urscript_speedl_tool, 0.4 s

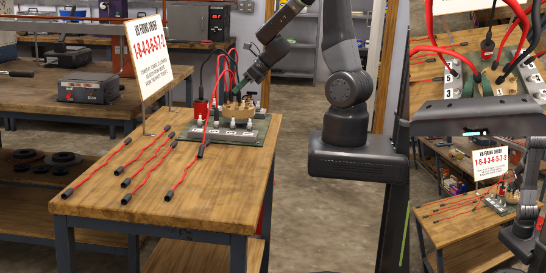R 127 407 1891, -64 74 22, 30 -3 95, 16. Base. Camera 576, 0 30 95, 100 -2 0

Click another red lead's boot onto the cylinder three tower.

speedl(in_tool([0.027, 0.049, 0.071, -0.12, 0.08, 0.19]), a=5)
rq_move(254)
set_base([0.000, 0.000, 0.000])
